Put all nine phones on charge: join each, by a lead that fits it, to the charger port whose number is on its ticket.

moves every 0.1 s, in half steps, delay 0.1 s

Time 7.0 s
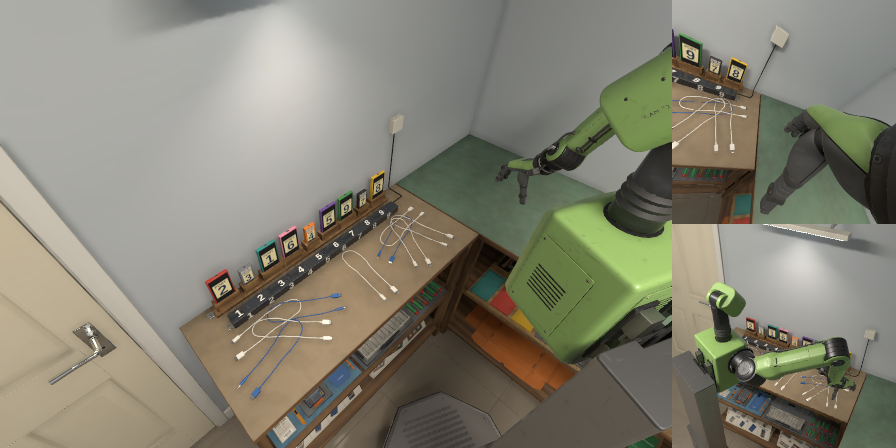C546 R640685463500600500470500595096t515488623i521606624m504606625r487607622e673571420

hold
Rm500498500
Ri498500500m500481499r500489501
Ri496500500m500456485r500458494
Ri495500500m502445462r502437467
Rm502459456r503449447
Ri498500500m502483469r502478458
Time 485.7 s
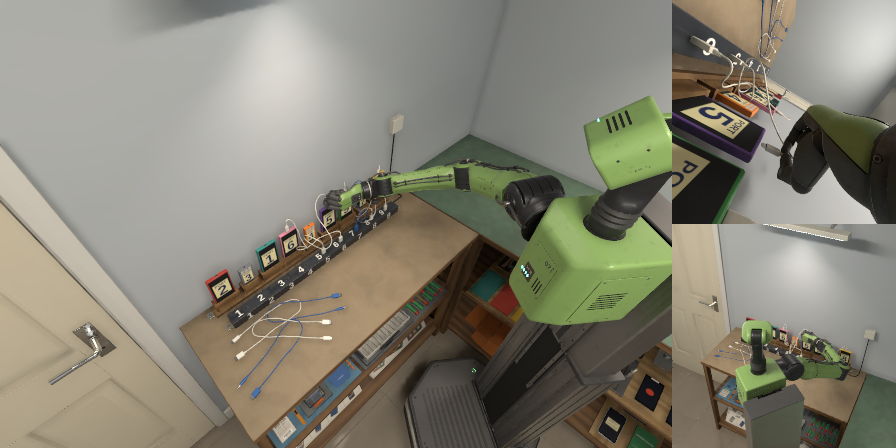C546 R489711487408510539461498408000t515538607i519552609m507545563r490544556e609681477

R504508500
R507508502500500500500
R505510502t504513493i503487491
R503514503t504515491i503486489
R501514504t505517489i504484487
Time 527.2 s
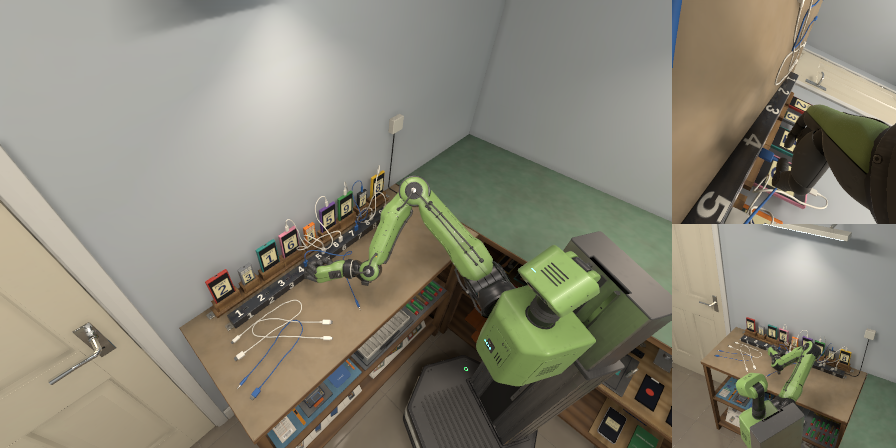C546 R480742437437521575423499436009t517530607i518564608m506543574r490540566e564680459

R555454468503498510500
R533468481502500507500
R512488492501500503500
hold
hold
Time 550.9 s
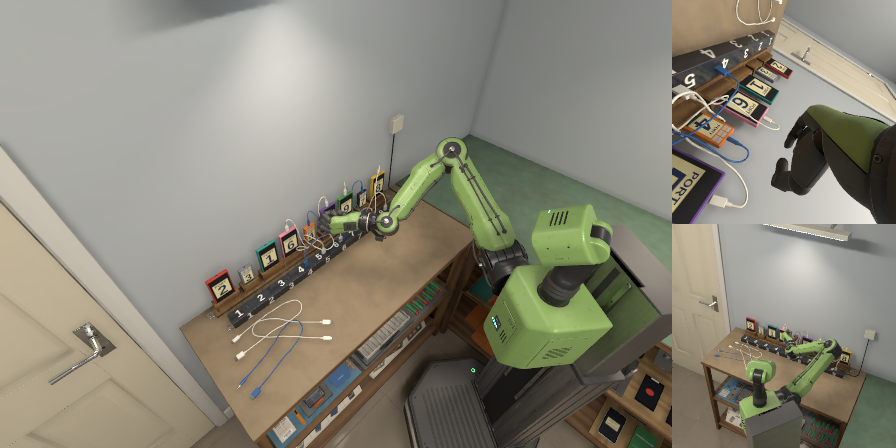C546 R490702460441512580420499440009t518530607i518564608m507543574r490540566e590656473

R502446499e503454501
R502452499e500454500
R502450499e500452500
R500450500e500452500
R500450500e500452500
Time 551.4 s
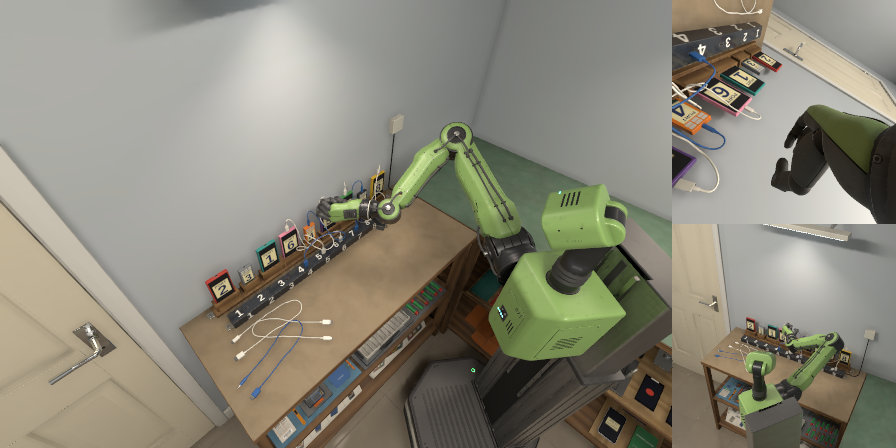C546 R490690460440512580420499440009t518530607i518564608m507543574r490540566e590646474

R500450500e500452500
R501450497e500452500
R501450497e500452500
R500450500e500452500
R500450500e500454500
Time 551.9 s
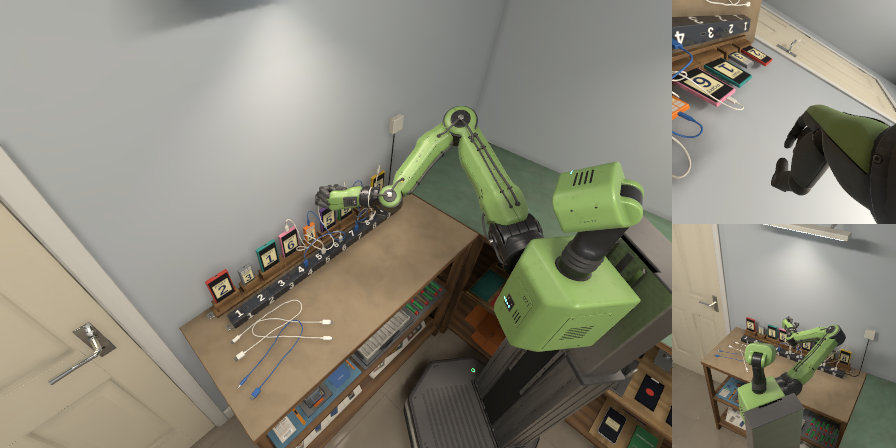C546 R490676460440512579420499440009t518530607i518564608m507543574r490540566e590631473

R500452500e500452500
R502450499e500452500
R502450499e500452500
R502452499e499452498
R500462500e495452496
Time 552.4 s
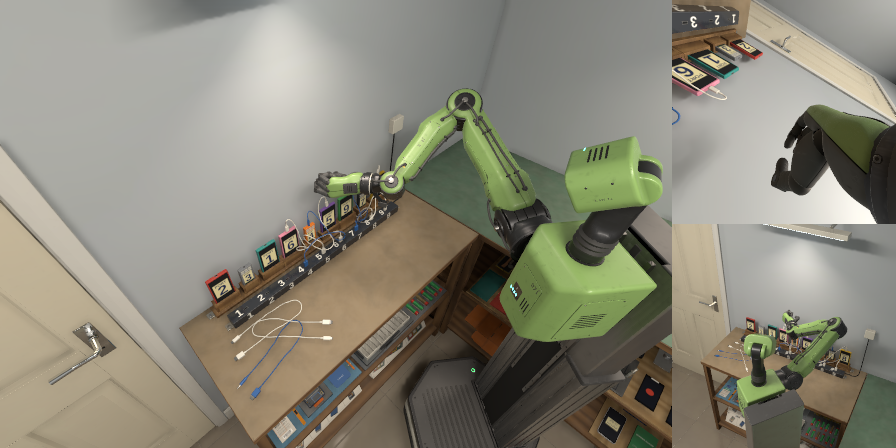C546 R490665460441512580420499440009t518530607i518564608m507543574r490540566e590621474

R499472498e495460496
R499482498e496478498
hold
hold
hold
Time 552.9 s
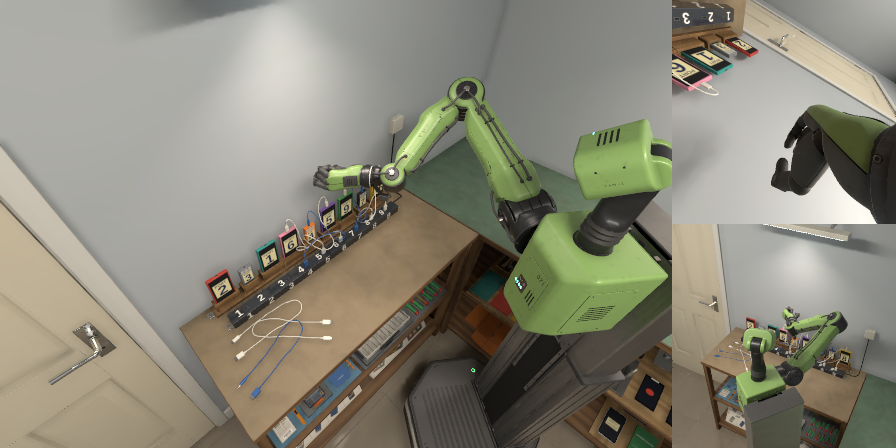C546 R490660460441512580420499440009t518530607i518564608m507543574r490540566e589613473

hold
hold
B500500504
R500500500 B500500511
B500500521
R498500497 B500500531
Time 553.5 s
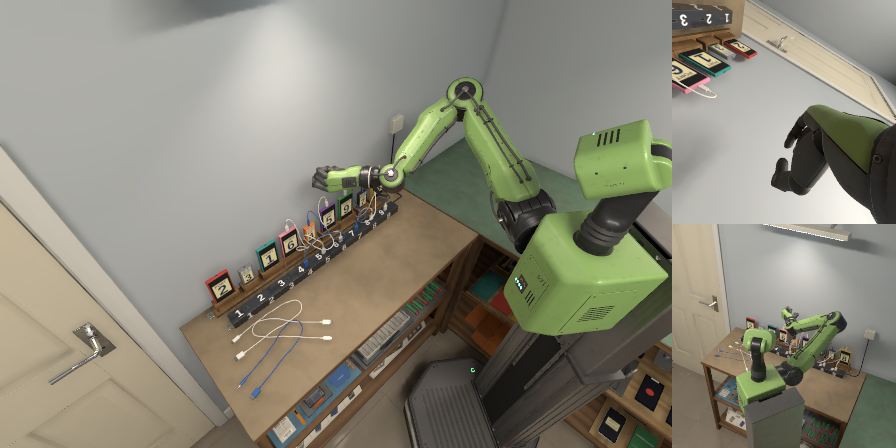C546 R488660456439512578421499438009t518530607i518564608m507543574r490540566e586613472

B500500540
B500500548
R499500498 B500500556
R499500498 B500500564
B500500570
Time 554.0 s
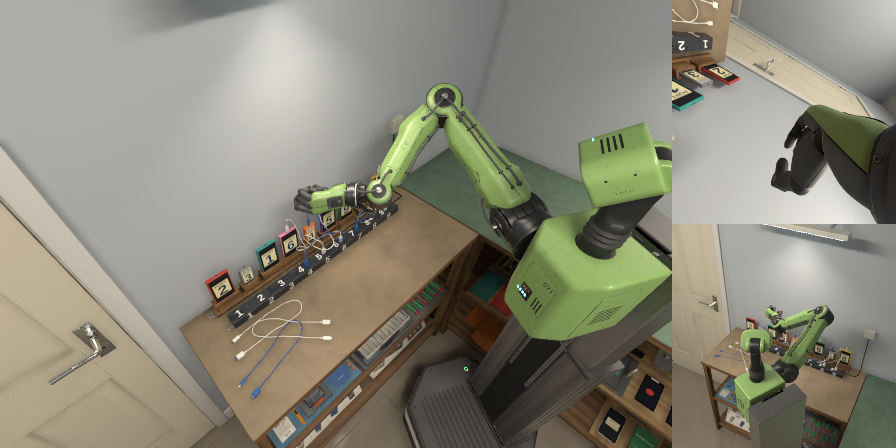C546 R475660432427512568432499427009t518530607i518564608m507543574r490540566e572613463

B500500575
B500500579
R501498498 B500500583
B500500586
B500500587
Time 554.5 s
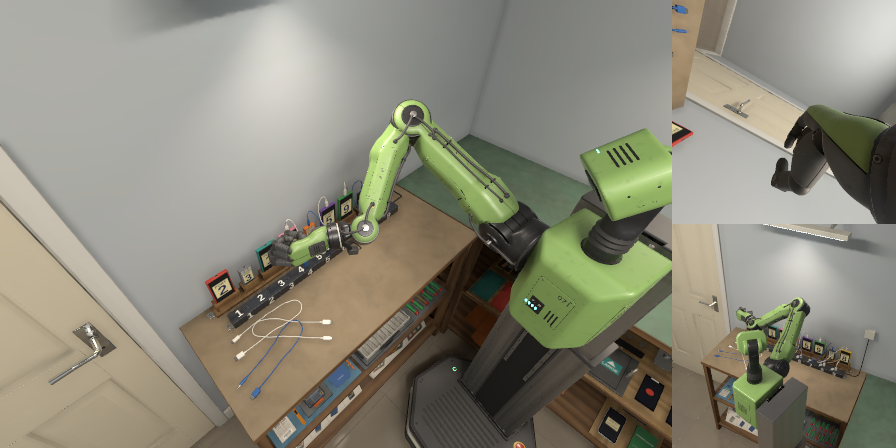C546 R461660379410512542457499410009t518530607i518564608m507543574r490540566e542612436

B500500587
B500500586
B500500583
B500500580
B500500576
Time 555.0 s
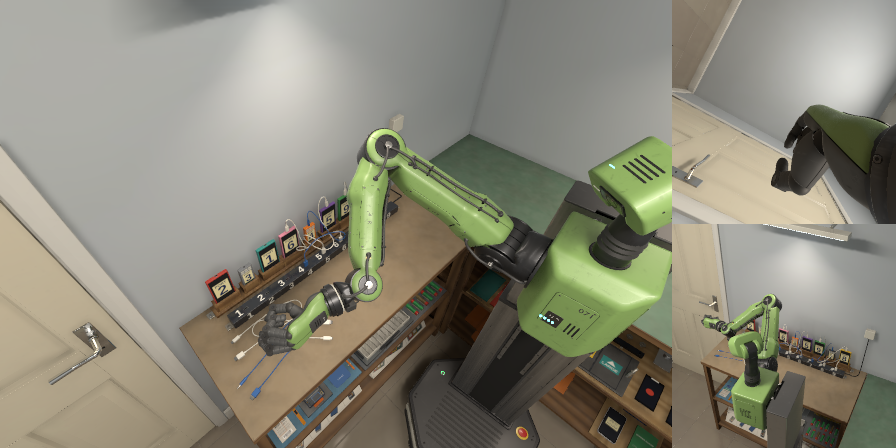C546 R463660330402512517483499401009t518530607i518564608m507543574r490540566e526612410

B500500571
B500500564
B500500557
B500500549
R499500502 B500500541
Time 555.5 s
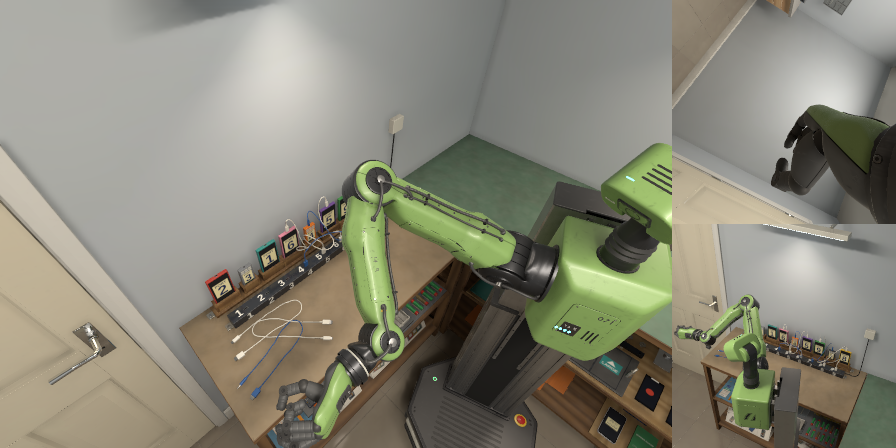C546 R475660290401512494506499400009t518530607i518564608m507543574r490540566e518612382

B500500532
B500500522
R501498503 B500500513
R500498504 B502500504
B509500500
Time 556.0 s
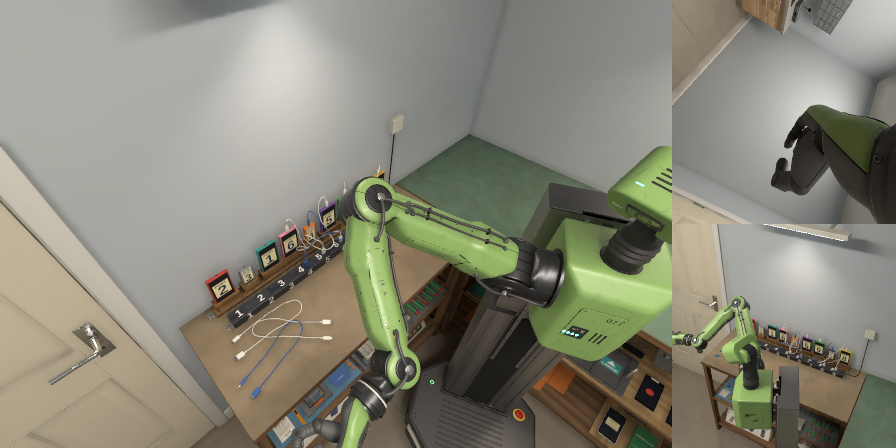C546 R482660276402512485515499401009t518530607i518564608m507543574r490540566e516613369

B520500499
B533500500
B544500500
B553500500
B560500500
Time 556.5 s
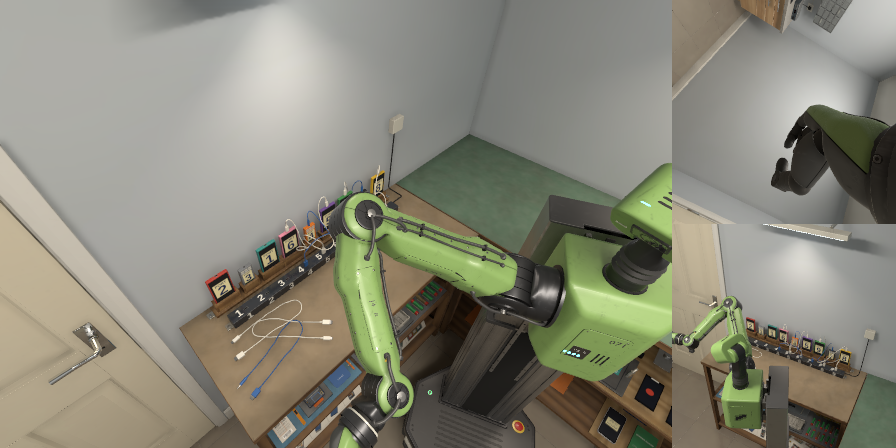C546 R476660263402512485515499401009t518530607i518564608m507543574r490540566e511613359

B565500500
B569500500
B570500500
B570500501
B566500501
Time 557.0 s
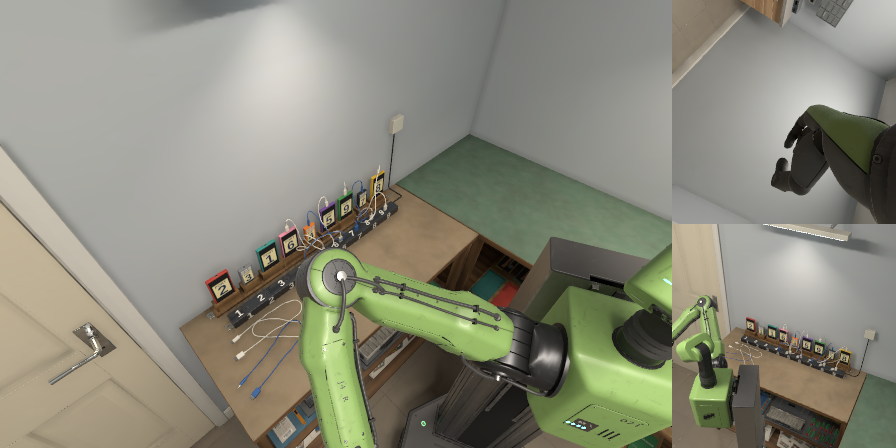C546 R463660231402512485515499401009t518530607i518564608m507543574r490540566e498613328

B561500501
B553500500
B545500500
B534500500
B523500500
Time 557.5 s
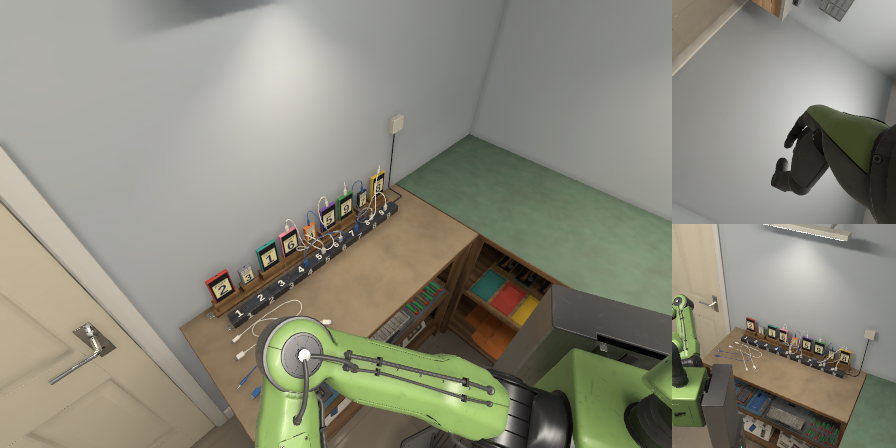C546 R451660203402513485515500401009t518530607i518564608m507543574r490540566e486613297

B511500500
B503500496
B499500489
B499500479
R499500502 B500500469
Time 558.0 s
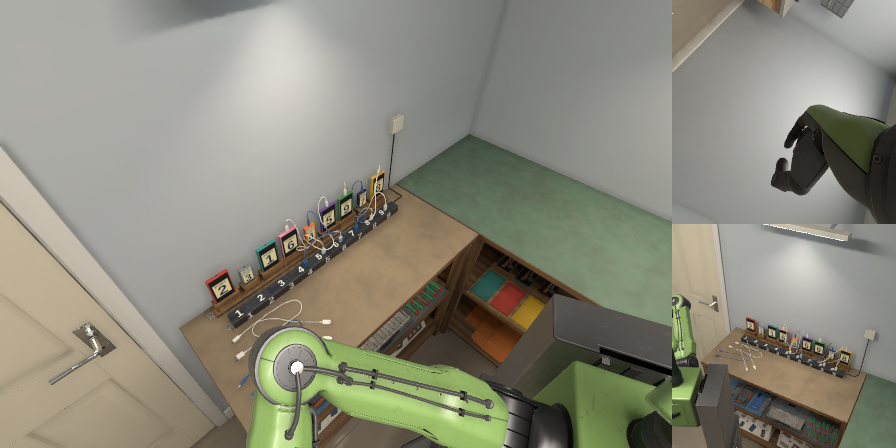C546 R448660206402512487513499401009t518530607i518564608m507543574r490540566e485613298

B500500459
B500500451
R500498504 B500500443
B500500436
B500500430
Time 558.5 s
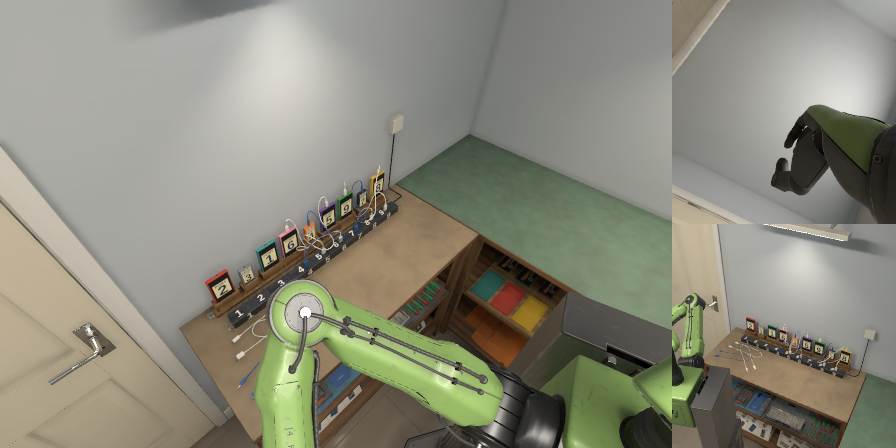C546 R436660236401512505495499400009t518530607i518564608m507543574r490540566e489614321

R500500500 B500500425
B500500420
B500500416
B500500414
R502500502 B500500413
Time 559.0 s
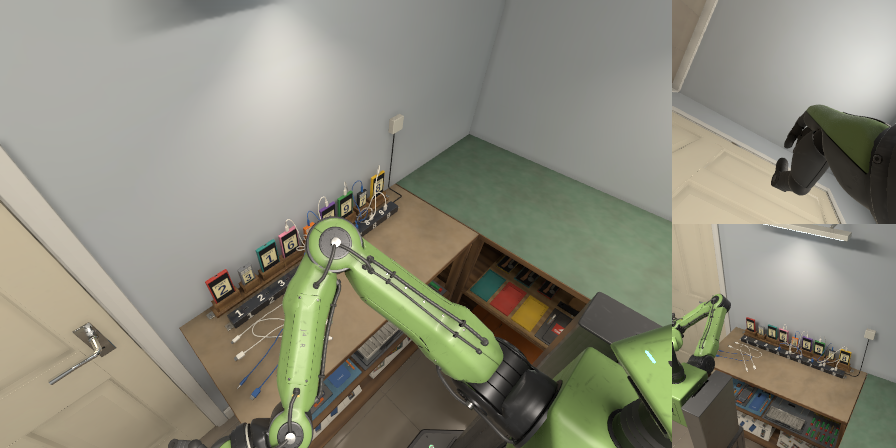C546 R429660281405512530470499405009t518530607i518564608m507543574r490540566e500615347

B500500413
B500500415
B500500417
B500500420
R500498498 B500500424
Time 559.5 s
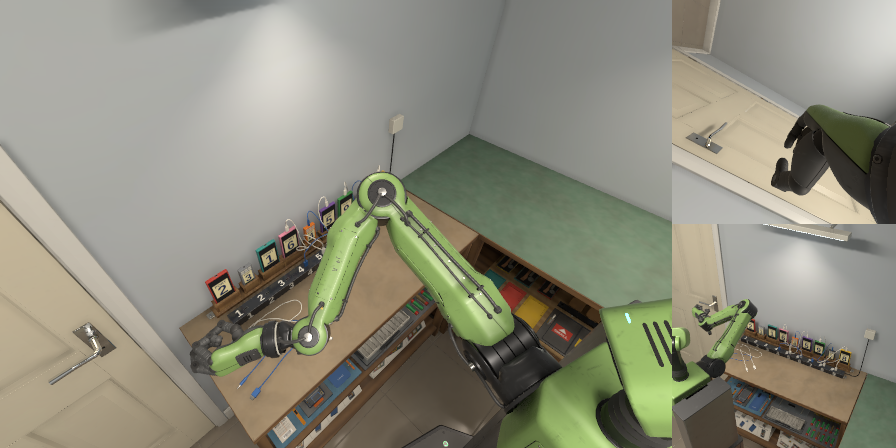C546 R437660339420512559440499420009t518530607i518564608m507543574r490540566e528615381

B500500431
R499500498 B500500438
B500500445
B500500452
R499500498 B500500461
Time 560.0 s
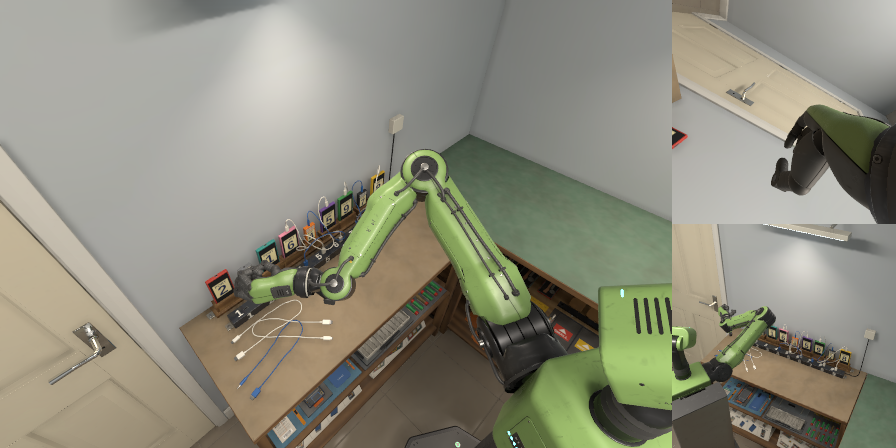C546 R452660374435512575424499434009t518530607i518564608m507543574r490540566e550615395

R498500496 B500500471
B500500481
B500500490
R498500497
hold
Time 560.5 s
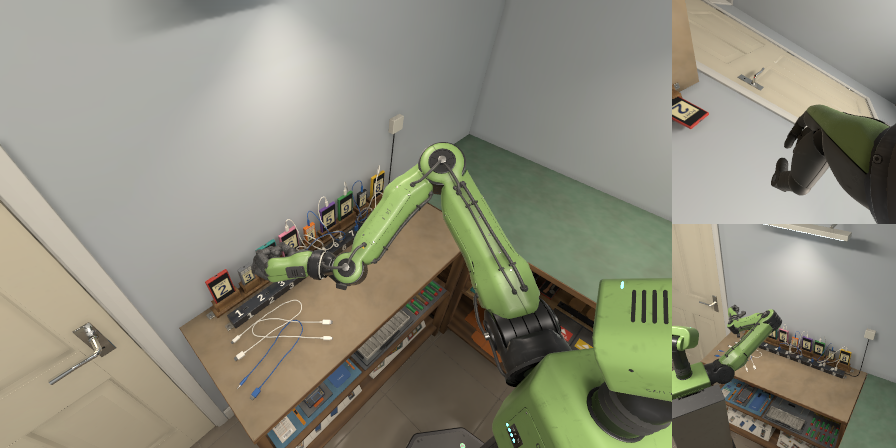C546 R458660384440513579420499439009t518530607i518564608m507543574r490540566e557614398

hold
hold
hold
R504510500487498501500
R506524498471496502500t500503498i501496498m500500499r500500499
R508536495453494504500t499502500i500498500m500501500r500499500
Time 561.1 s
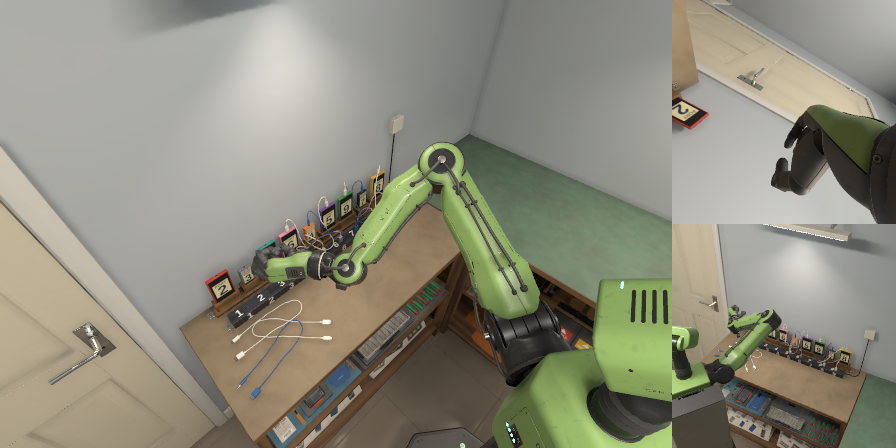C546 R458662383439517578421495439009t518530607i518564608m507543574r490540566e559618400

R508544490444492505500t500504499i501496499m500500499r500500499
R506548484439492508500t500501501i500500501m500500501r500500501
R503548482437492509500t500503499i500497499m500500499r500500499
R499550479435496510500t500499501i500501501m499500501r500500501
R496552479437498512500t500499500
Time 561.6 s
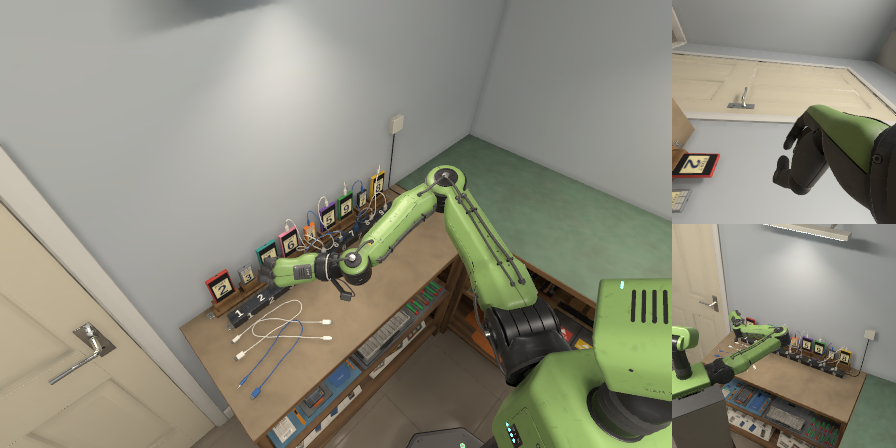C546 R460673380434546559425464444004t518533606i518560607m507543574r490540566e566640409

R495554477438502511500i500502501m500500501
R491558475437506509500t500499500
R488562474438510507500
R486568471438514507500
R482574469439518501500
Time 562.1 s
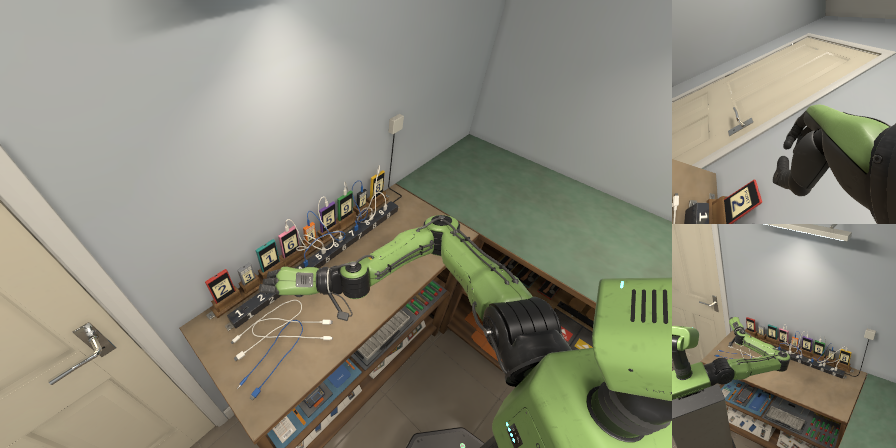C546 R457690372430566527429433480005t518532606i518562608m506543574r490540566e570688402

R480580465438520497500
R478588462442522492500
R479594459445526485500
R479602456449528476500
R480606454453528468500
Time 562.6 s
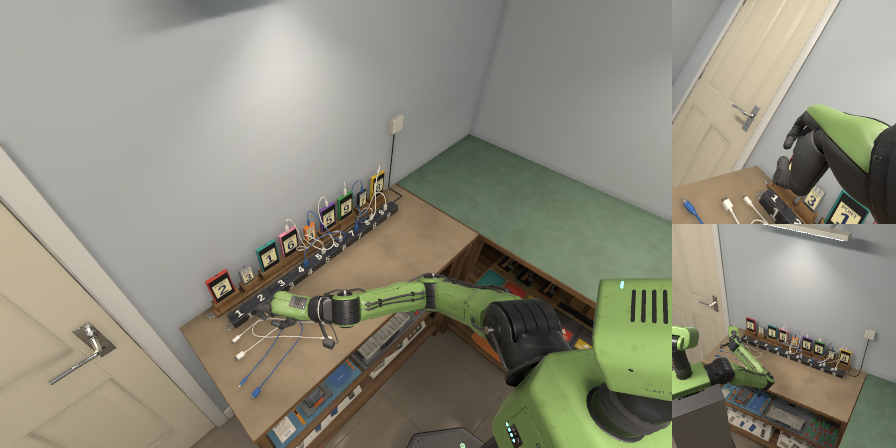C546 R453710363437577504426438525005t518532606i518562608m506543574r490540566e567714382

R481610455459528462500
R484612456463526457500
R484616456469520456500
R486612456475514461500
R491590463482508471500
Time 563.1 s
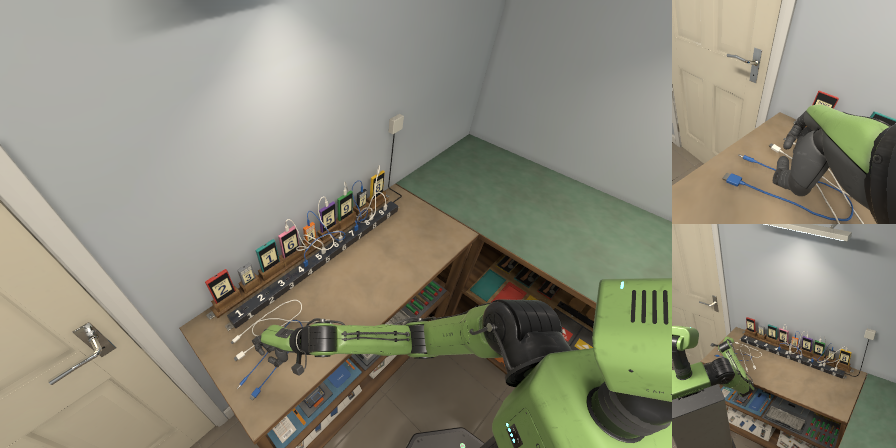C546 R449740350465592485422480559006t518532606i518562608m506543574r490540566e555726355

R496562474489504483500
R498530489495502492500
R499510498
hold
hold
